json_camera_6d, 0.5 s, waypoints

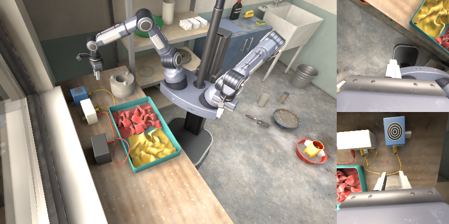R -450 -228 1308, -15 69 71, -50 -67 54, 35. L 253 13 1029, -8 66 75, -82 -48 33, 0. Base. Camera 1042, 8 -66 -75
{"right": {"position": [-0.450, -0.228, 1.308], "rotation": [-0.850, 0.275, -0.449, -0.504, -0.673, 0.541], "gripper": 0.035}, "left": {"position": [0.253, 0.013, 1.029], "rotation": [-0.573, 0.580, -0.579, -0.815, -0.475, 0.330], "gripper": 0.000}, "base": [0.000, 0.000, 0.000]}

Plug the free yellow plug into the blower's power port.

{"right": {"position": [-0.447, -0.232, 1.305], "rotation": [-0.850, 0.277, -0.448, -0.504, -0.672, 0.542], "gripper": 0.035}, "left": {"position": [0.253, 0.013, 1.029], "rotation": [-0.573, 0.579, -0.580, -0.815, -0.476, 0.330], "gripper": 0.000}, "base": [0.000, 0.000, 0.000]}
